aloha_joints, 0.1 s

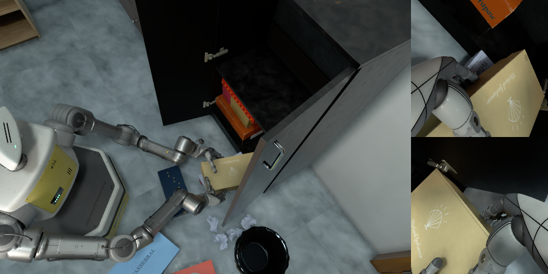R joints 65 3 -78 54 55 -34 121, 714 248 190, -12 85 -51, 79 -23 -57, 104, tips 9 -11 133, 24 115 134, 6 113 136, -11 113 131. L joints 11 21 -8 97 6 -58 135, 706 359 192, 81 -48 -35, -18 -76 63, 104, tips 9 10 133, 25 -114 134, 7 -117 135, -11 -116 131. Torso joints 110. Camera 735 -185 1608, -9 43 -90, 97 25 2
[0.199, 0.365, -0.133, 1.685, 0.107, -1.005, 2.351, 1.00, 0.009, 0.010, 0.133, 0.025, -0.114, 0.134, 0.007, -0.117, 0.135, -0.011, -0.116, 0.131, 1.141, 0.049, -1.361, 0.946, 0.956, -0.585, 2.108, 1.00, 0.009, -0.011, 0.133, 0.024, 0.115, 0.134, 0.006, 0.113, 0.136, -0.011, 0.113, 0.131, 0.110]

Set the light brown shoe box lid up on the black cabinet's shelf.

[0.203, 0.354, -0.124, 1.781, 0.095, -1.096, 2.367, 0.90, 0.009, 0.010, 0.133, 0.024, -0.109, 0.136, 0.006, -0.106, 0.137, -0.011, -0.111, 0.132, 1.154, 0.123, -1.330, 1.088, 0.952, -0.634, 2.120, 0.90, 0.009, -0.010, 0.133, 0.026, 0.107, 0.137, 0.007, 0.108, 0.136, -0.011, 0.113, 0.131, 0.111]
